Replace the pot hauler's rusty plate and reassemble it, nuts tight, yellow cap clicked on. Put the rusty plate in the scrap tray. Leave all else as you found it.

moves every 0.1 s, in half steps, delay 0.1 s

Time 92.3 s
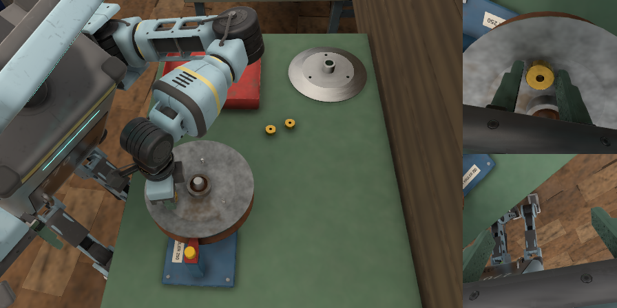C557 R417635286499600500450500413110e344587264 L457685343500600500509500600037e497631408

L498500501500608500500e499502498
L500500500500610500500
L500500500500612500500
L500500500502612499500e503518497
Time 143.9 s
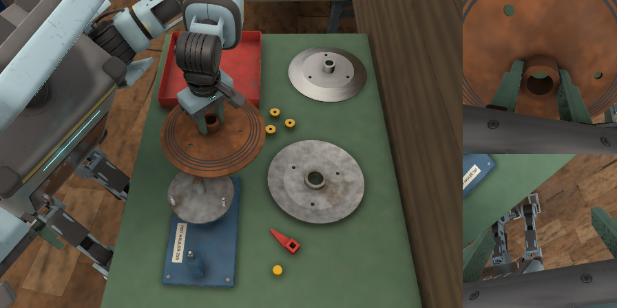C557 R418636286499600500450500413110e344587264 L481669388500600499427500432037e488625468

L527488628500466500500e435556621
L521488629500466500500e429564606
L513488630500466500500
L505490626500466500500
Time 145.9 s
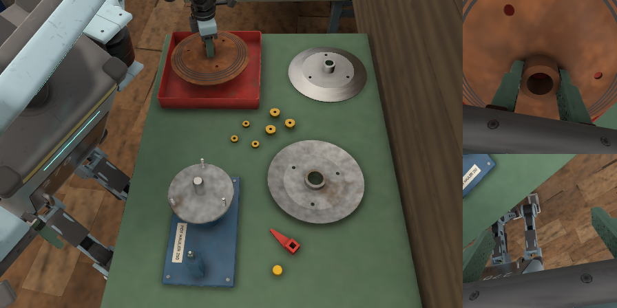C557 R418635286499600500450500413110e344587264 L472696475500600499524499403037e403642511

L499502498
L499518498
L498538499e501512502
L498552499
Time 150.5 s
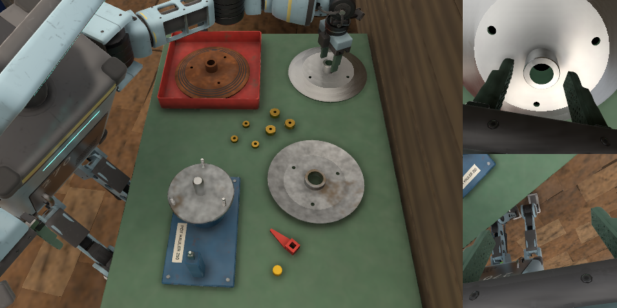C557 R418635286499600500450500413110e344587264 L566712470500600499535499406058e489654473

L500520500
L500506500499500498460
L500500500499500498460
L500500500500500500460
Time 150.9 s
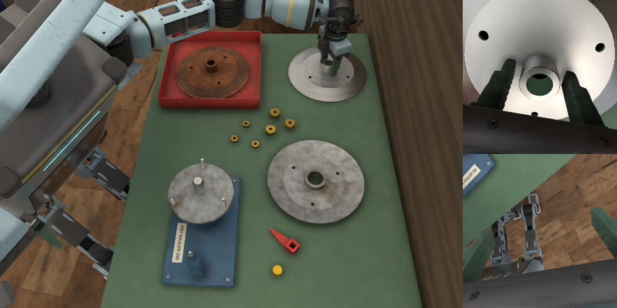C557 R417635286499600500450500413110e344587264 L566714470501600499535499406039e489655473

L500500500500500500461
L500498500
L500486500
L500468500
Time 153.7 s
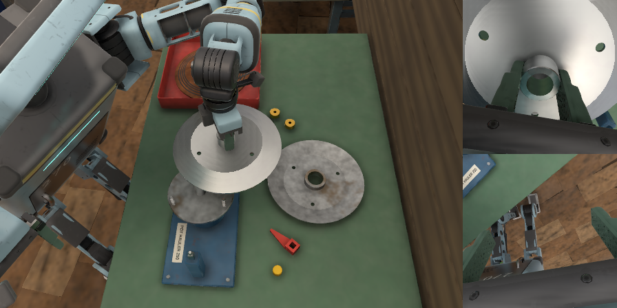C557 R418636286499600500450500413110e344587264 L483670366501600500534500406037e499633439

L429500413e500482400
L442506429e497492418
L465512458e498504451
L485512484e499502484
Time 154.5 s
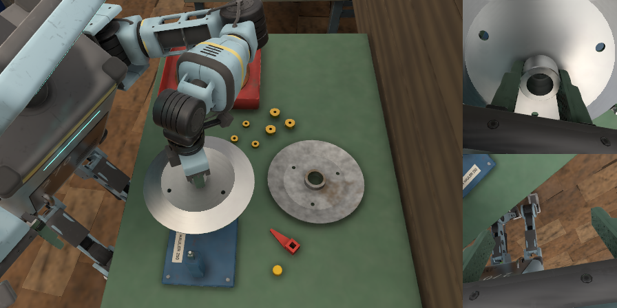C557 R418635286499600500451500413110e344587264 L472675351500600499533499406037e500633421

hold
L498490499
L498492501
L498494501
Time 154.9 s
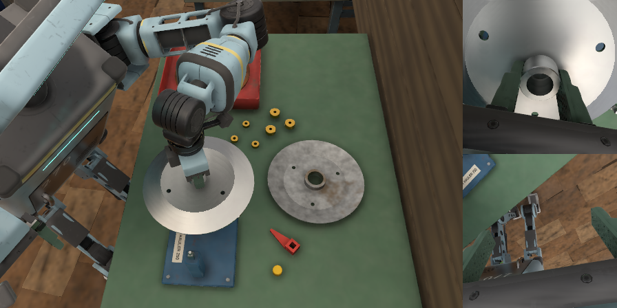C557 R418636286499600500450500413110e344587264 L472675351500600500533500406037e500633421

L499502502
L499514502
L498522501
L498522501e503512503
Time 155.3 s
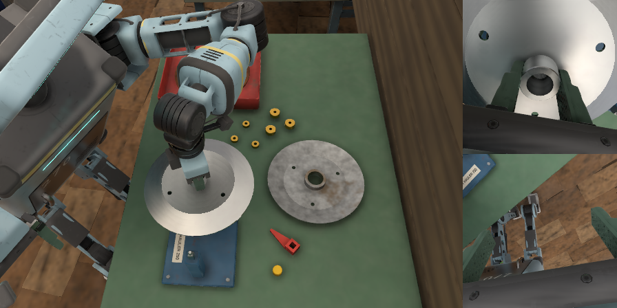C557 R418636286499600500450500413110e344587264 L471680351500600499533499406037e500635421

L498516501e502508501
Le500500500
hold
hold
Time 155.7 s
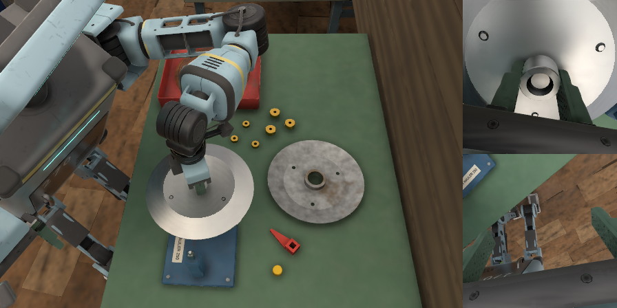C557 R418635286499600500450500413110e344587264 L471683351500600500533500406037e500637421

L500490500
L500496500
L498520501
L498540501e502518501
L499530502e503516503
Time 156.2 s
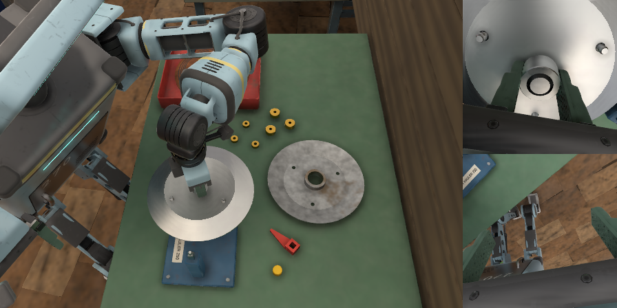C557 R418636286499600500451500413110e344587264 L471689351500600499533499406037e501640422

Re500502500 L501512502500500500517e500502500
L498502501
hold
hold
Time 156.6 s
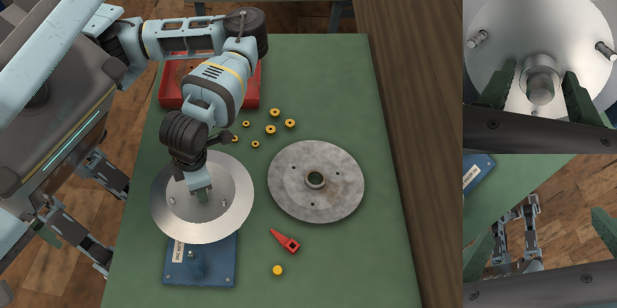C557 R417635286499600500451500413110e344587264 L471690351500600499533499406054e501640422

L500498500
L500482500
L500464500
L500456500
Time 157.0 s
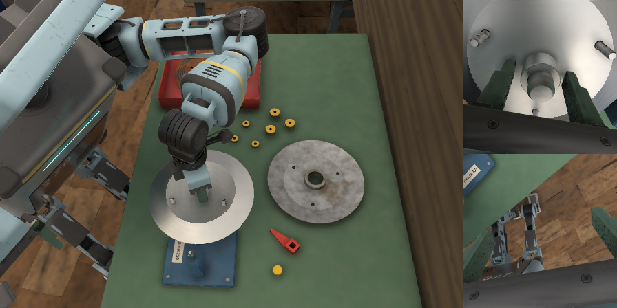C557 R418636286499600500450500413110e344587264 L471687351500600499533499406054e501638422

L504454505500502500483
L521450529500512500500
L543452560500522500500
L561470586500528500500
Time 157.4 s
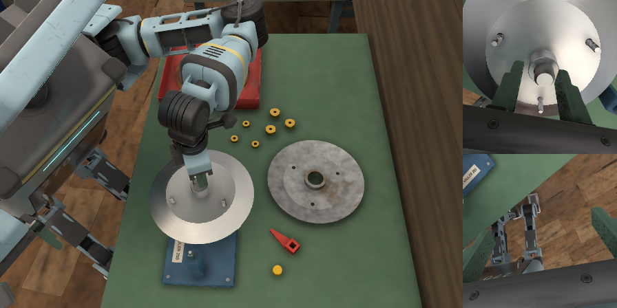C557 R417636286499600500450500413110e344587264 L476676357500600499525499403037e500634429

L569490601502528499500
L572506604502528499500
L571516602500530500500e475522614
L568534599500532500500
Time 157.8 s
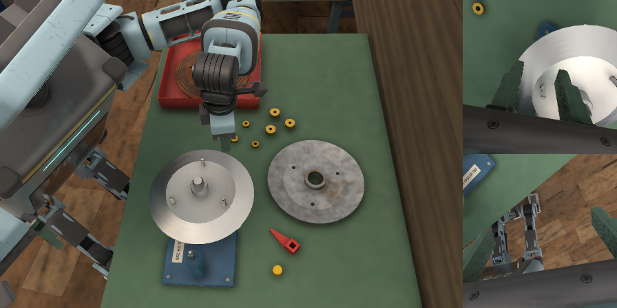C557 R418635286499600500451500413110e344587264 L491676380500600499504499400037e497639455

L562554592500536500500
L554580578502538499500
L543600560502536499500
L527614542500534500500
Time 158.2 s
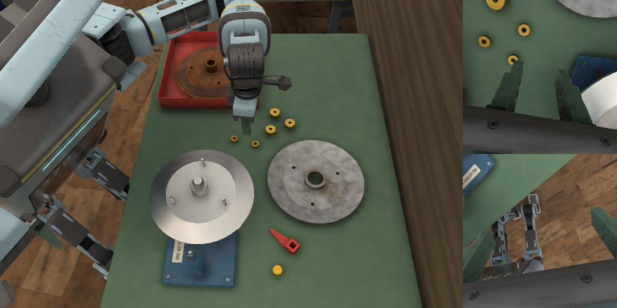C557 R418635286499600500450500413110e344587264 L503693397500600499477499403037e490648472

L516616527499532498500e484532523
L508600514499526498500e492524509
L504574505500518500500
L501540502
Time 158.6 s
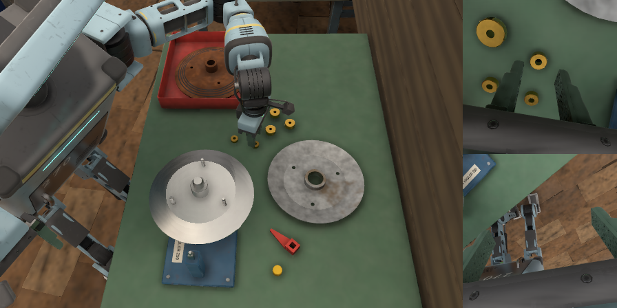C557 R418635286499600500451500413110e344587264 L505714401500600500459499409037e487654475

L500514500
L499500498499500498500
hold
hold
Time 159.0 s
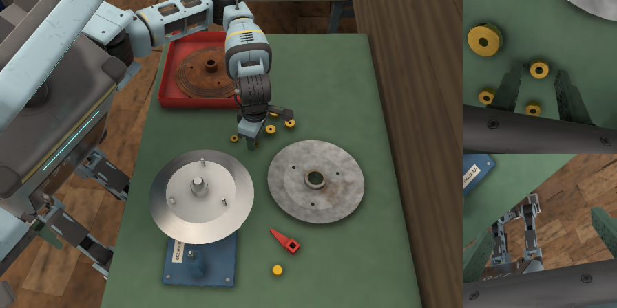C557 R417635286499600500450500413110e344587264 L505716401500600500458500409037e487655475

L502510501
L502520501
L502516501
L500506500500500500463
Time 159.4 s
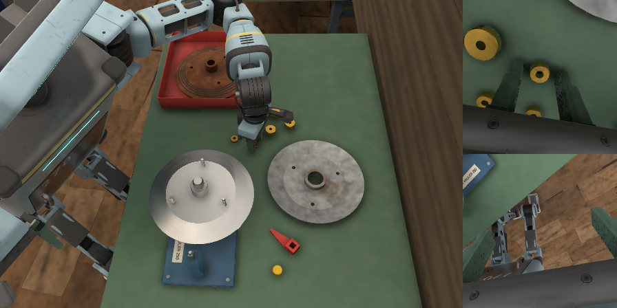C557 R418635286499600500451500413110e344587264 L506719401500600500458500409037e487656475

hold
L500500500
hold
L500498500
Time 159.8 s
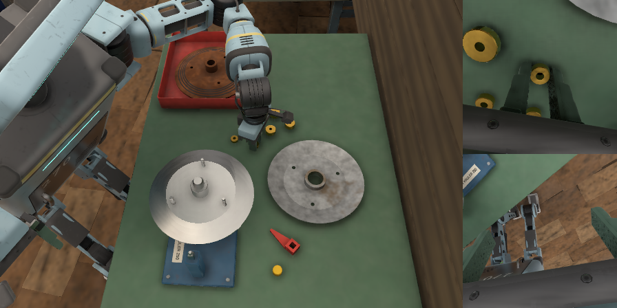C557 R417635286499600500450500413110e344587264 L506719401500600500458500409021e487656475

L500486500
L500468500500502500500
L499436498500506500500
L497406490500512500500
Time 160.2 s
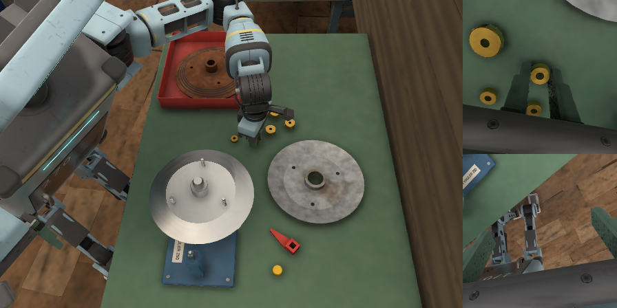C557 R418635286499600500450500413110e344587264 L505712401501600499456500410021e487654476

L493390477500516500500e513464482
L489388462500518500500e523460464
L481398443501520502500e533464440
L473414422502520501500e538462424
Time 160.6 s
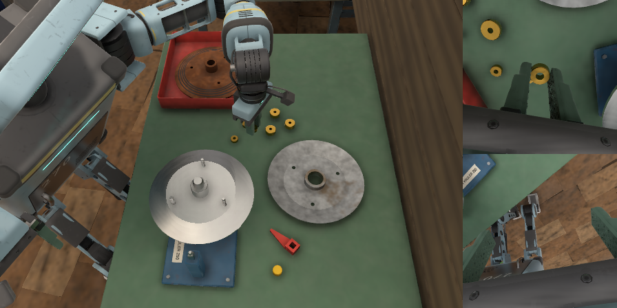C557 R417636286499600500450500413110e344587264 L503688393500600499444499417021e492646468

L466434406502520499500e540466401
L463454394500518500500e536474394
L459474389498518501500e528480388
L460486385498516499500e520480384
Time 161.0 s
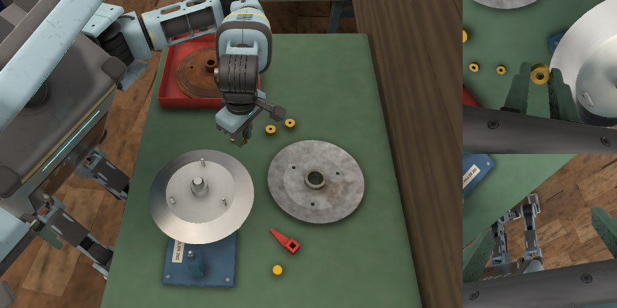C557 R418636286499600500450500413110e344587264 L495677371500600500433500426021e499640445

L460494385500516500500
L459498389500514500500
L467498408498512501500
L476500432498508499500
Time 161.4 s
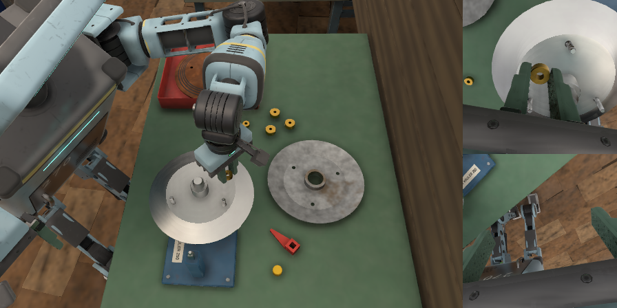C557 R417636286499600500450500413110e344587264 L487676347500600500425500433021e500637421

L487500464
L495500489500502500500
hold
hold
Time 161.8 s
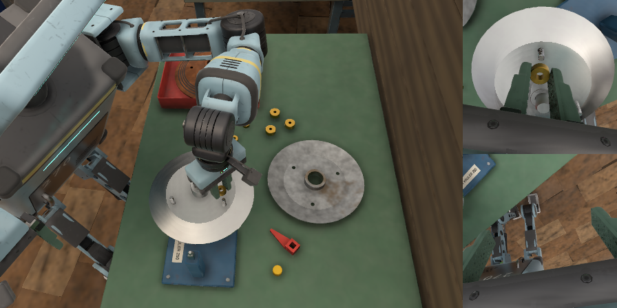C557 R418635286499600500451500413110e344587264 L485676342500600500424500435021e500637416

L503518497
L504534493
L503540495
L500534500
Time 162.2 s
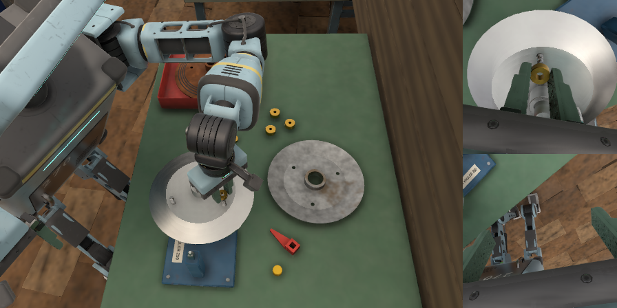C557 R418635286499600500450500413110e344587264 L486682341500600500424500435021e500640416

L498520501
L500506500
hold
hold
L500524500
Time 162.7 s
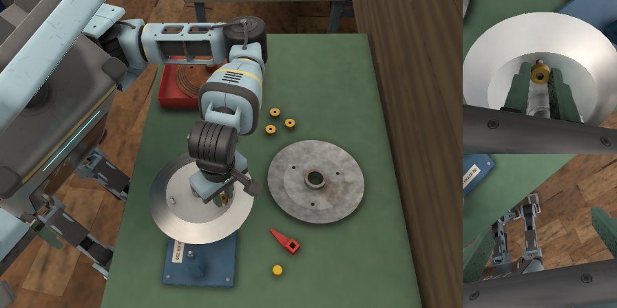C557 R418635286499600500450500413110e344587264 L486685341500600500424500435021e500641416

L500546500
L500536500
L500512500498500501513
hold
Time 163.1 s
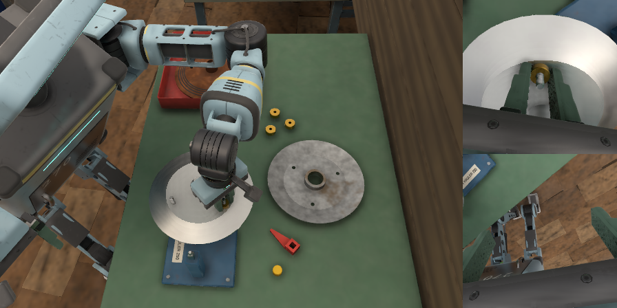C557 R417635286499600500451500413110e344587264 L486691341500600499424500435023e501645417

L500504500500500500500
hold
L500494500
L500470500
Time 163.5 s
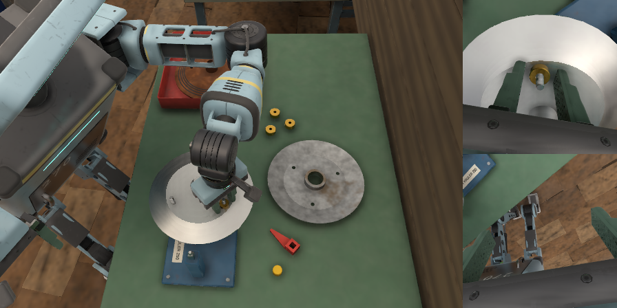C557 R417635286499600500450500413110e344587264 L486691341500600499424500435034e501645417

L502446506500498500503
L505440538500494500500
Re499500498 L507450579500492500500e505472576
L509470610500490500500e503482610
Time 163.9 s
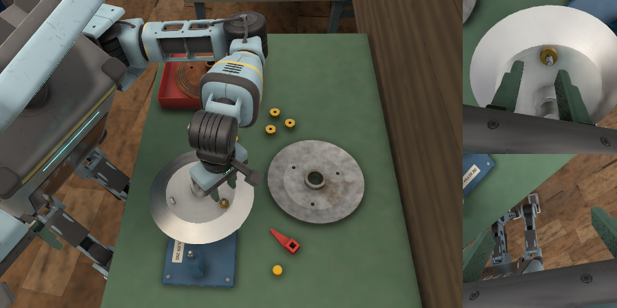C557 R417636286499600500450500413110e344587264 L486679350500600499426500432037e501639424

L512490626500488500500
L513500632501488502500
L511506632501490502500
L510522628501488502500
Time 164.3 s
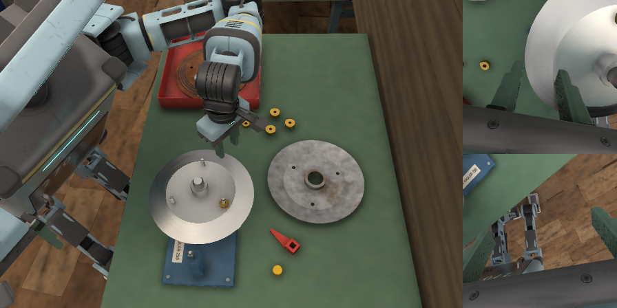C557 R418636286499600500451500413110e344587264 L489678378500600498432499426037e498641453

L511542622502486501500
L510570605502486499500
L506592586500486500500
L503610562501486502500
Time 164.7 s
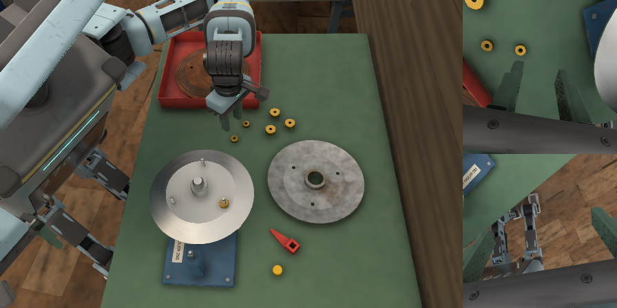C557 R417635286499600500450500413110e344587264 L490693401500600499441499419037e486648477

L503618539500488500500e468526541
L499604519500492500500
L498578507500494500500
L501544502
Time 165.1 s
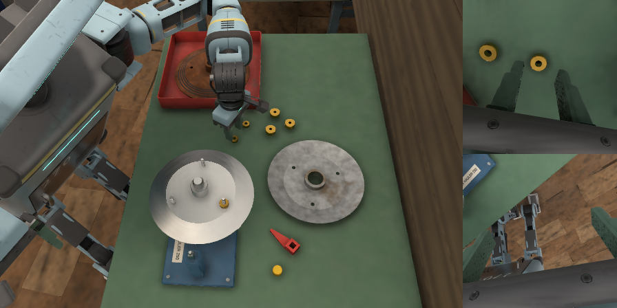C557 R418635286499600500450500413110e344587264 L491715406500600499447499415037e482654483

hold
L500500500
hold
L500500500
L500510500
